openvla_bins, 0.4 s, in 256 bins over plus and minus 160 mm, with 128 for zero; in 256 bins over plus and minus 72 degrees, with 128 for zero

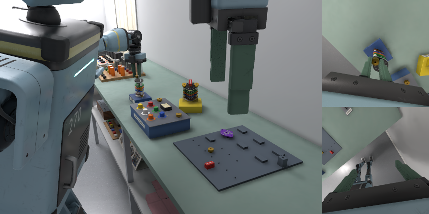R 82 -27 340, 4 93 37, -2 38 -93, 110. L -133 -179 1510, 6 93 37, 90 11 -42, 20. Base. Camera 547, -4 -93 -37

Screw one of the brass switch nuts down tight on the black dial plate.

128 128 128 128 128 128 255 128 129 129 128 128 128 32 128 128 128
